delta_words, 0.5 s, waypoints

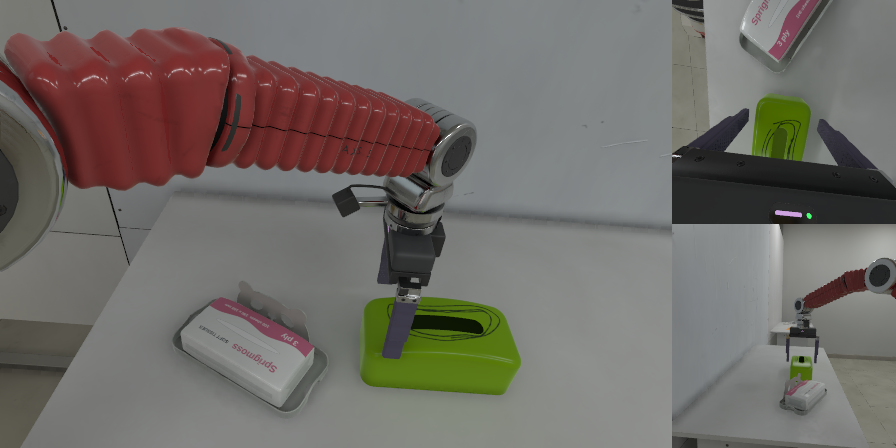R 114 477 423, -1 100 0, 3 0 100, 128. Camera 585, 5 61 79, 100 -8 0

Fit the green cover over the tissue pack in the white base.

R down 55 near 1
